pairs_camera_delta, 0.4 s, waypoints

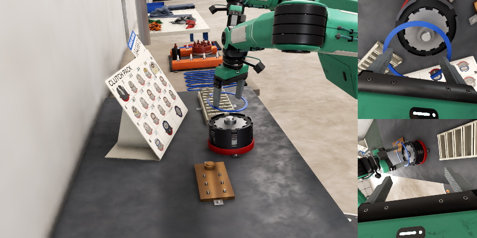R 197 -301 1442, -18 91 -37, 2 38 92, 110. L 160 -64 1246, -6 85 52, -75 30 -59, 98. Camera 1450, -7 -92 -39

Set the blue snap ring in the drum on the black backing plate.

R: position x=+0 y=+0 z=+0 rotation rx=-0.2 ry=-0.2 rz=+0.0 | L: position x=+4 y=+20 z=-12 rotation rx=-5.8 ry=-11.6 rz=-12.2 grip=+3
